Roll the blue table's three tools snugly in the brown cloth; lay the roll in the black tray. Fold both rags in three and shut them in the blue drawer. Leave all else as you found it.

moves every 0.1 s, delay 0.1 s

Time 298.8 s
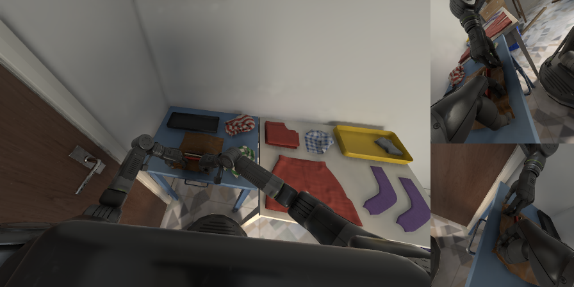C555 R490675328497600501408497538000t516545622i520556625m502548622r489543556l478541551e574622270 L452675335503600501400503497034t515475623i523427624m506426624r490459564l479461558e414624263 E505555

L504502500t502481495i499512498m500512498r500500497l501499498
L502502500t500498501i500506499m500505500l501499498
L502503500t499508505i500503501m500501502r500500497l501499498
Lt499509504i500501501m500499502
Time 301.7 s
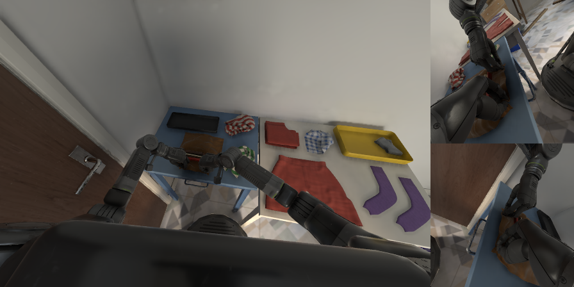C555 R490675328497600501408497538000t516545622i520556625m503548622r489543556l478541551e574622270 L457675335504600501400504497000t517455621i523442625m505447623r490458556l478458551e417625263 E505555

hold
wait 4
R502497502498500500500 L501499501498500502500
R502492504496500500500 L501495502497500503500
R502489506496500500500 L501491504496500503500
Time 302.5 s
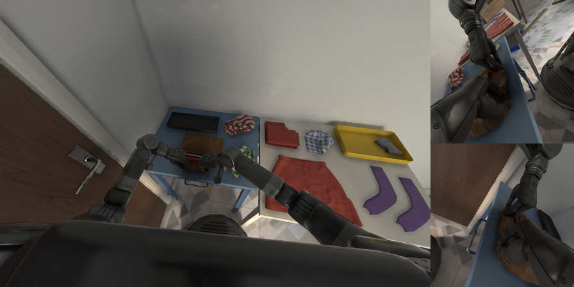C555 R491674328497600500408498538000t516545622i520556625m503548622r489543556l478541551e574622270 L457674335503600499400503497000t518454621i523442625m505447623r490457556l478458551e417625264 E505555

R502487506496499500500 L501488505496500502500i497519492m501511494
R503489507496499500500 L501488507495500502500
R503489509495500500500 L502489509495500501500
R503491510495500501500 L502490510495500501500t501473485m497512493
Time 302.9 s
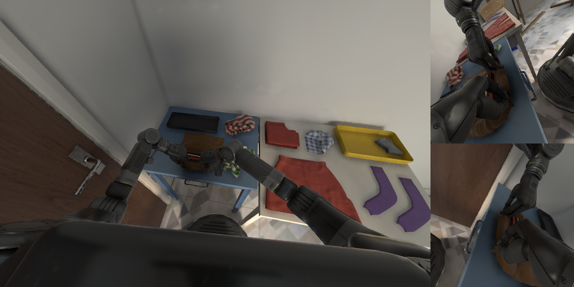C555 R491670330498600494407500537000t516545622i520556625m503548622r489543556l478541551e573620274 L457671337500600493400500497000t520454621i526442625m508447624r490457556l478458551e417623268 E505555

R503490511495500501500 L502491510495500501500
R503491510495500501500 L502491510495500501500m498513493
R503491510495500501500 L503491511495500501500
R503493512495500501500 L503493512495500501500
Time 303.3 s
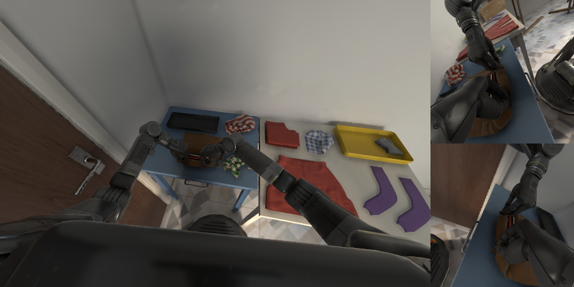C555 R492667334496599487407502538000t516545622i520556625m503548622r489543556l478541551e572617278 L457667341499599486400498497000t521453621i526441626m508449623r490457556l478458551e419621275 E505555

R503495514495500501500 L503495513495500501500i493520492
R503497514495500501500 L503497514495500501500
R504498514495500501500 L504497515496500501500i495521491
R504498514495500501500 L504497515496500501500i499522491
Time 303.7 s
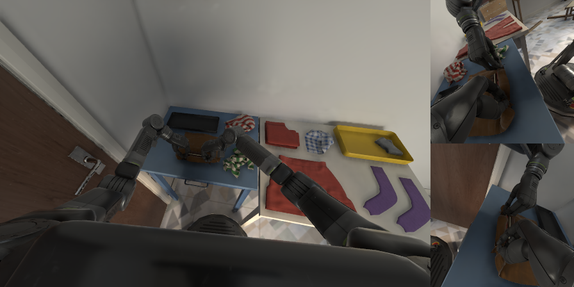C555 R493665339495598480407503537000t516545622i520556625m503548622r489543556l478541551e569614283 L458666346498598479400497497000t521453621i520440626m507450623r490457556l478458551e422618283 E505555

R503497514496500501500 L504497513496500501500
R502497509 L502497508497500501500
L501498503t498475486
Lm499502500
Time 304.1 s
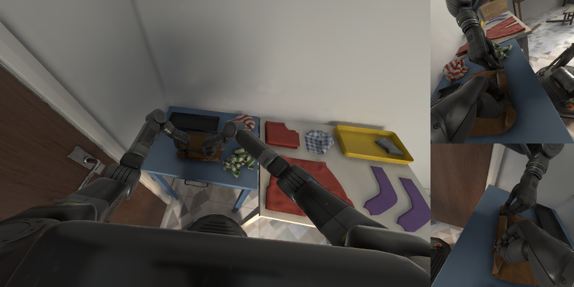C555 R493665344494597475407504537000t516545622i520556625m503548622r489543556l478541551e565611287 L459665351497597474400496497000t522451621i523440626m506458618r490457556l478458551e425613290 E505555

Lt498475486i496523490
Li496524490m500501500
hold
hold
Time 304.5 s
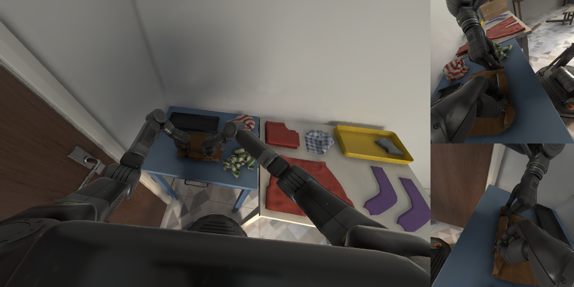C555 R494665344494597475407504537000t516545622i520556625m503548622r489543556l478541551e565611287 L459665351497597474400496497000t521450621i522439627m505459618r490457556l478458551e426613291 E505555

R501499499
hold
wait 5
R502500504499500500500 L501499504
R503501508 L502499509
